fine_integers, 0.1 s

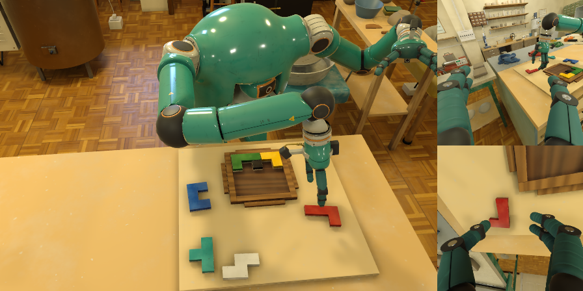R 566 -38 78, 23 9 -97, -90 41 -18, 67, tips 0 -43 146, 12 41 146, -12 41 146. L 406 315 227, 75 -66 -7, -65 -72 -23, 126, tips 0 75 145, 12 -74 147, -12 -74 147. Base. Camera 950 -446 745, -65 25 -71, 37 93 0
56569,-3817,7823,-15876,24180,-708,6695,0,-4273,14571,1152,4130,14642,-1151,4135,14647,40584,31537,22748,18534,-9551,18851,12610,0,7515,14544,1152,-7408,14653,-1151,-7408,14653,0,0,0

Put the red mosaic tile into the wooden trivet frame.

58782,-3309,6793,-16662,25626,-238,6702,0,-4293,14571,1152,4096,14640,-1152,4100,14645,40560,31539,22756,18521,-9553,18853,12610,0,7516,14543,1151,-7410,14652,-1151,-7410,14652,-17,-19,-2
